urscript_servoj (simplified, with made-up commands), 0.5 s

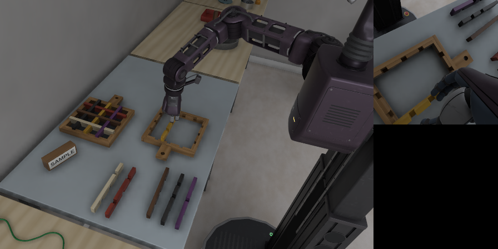R joints 91 30 -115 91 89 -67 -39, 485 -142 950, 10 -62 -78, -14 77 -63, 38, tips 11 13 104, 18 63 105, 4 63 105, -8 34 49, -17 29 51. Torso joints 757. Base. Camera 309 688 1653, 11 -73 -67, -96 -24 10
servoj([1.5829, 0.5323, -2.0086, 1.5887, 1.5573, -1.1678, -0.6838])
rq_move(136)
set_thumb([0.011, 0.013, 0.104])
set_index([0.018, 0.063, 0.105])
set_middle([0.004, 0.063, 0.105])
set_ring([-0.008, 0.034, 0.049])
set_little([-0.017, 0.029, 0.051])
set_torso([0.757])
set_base([0.000, 0.000, 0.0000])

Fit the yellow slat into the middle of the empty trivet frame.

servoj([1.5220, 0.6574, -1.9050, 1.5906, 1.5609, -1.0057, -0.1604])
rq_move(137)
set_thumb([0.011, 0.013, 0.105])
set_index([0.018, 0.063, 0.106])
set_little([-0.016, 0.029, 0.050])
set_base([0.000, 0.000, 0.0002])
